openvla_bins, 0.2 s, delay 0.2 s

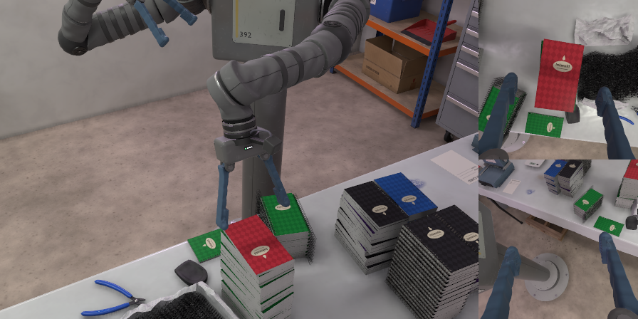R -159 -337 1261, 67 72 17, -45 58 -68, 124. L 28 102 964, 15 93 33, -88 28 -38, 124. Camera 934, 1 -80 -60

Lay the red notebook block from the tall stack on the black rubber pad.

128 128 128 128 128 128 255 128 130 128 128 128 128 255
